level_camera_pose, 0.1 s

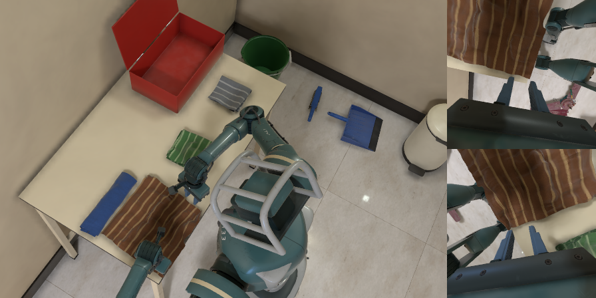R 2 1661 684, -5 100 -8, -72 2 70, 32. L -111 1660 439, 4 99 10, 86 1 -50, 32. Base. Camera 1758, 6 88 47, 100 -7 0
R501915421495600492428502570032 L472915360504599510586501450032 B500500500

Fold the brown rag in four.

R501916417495599491418501558032
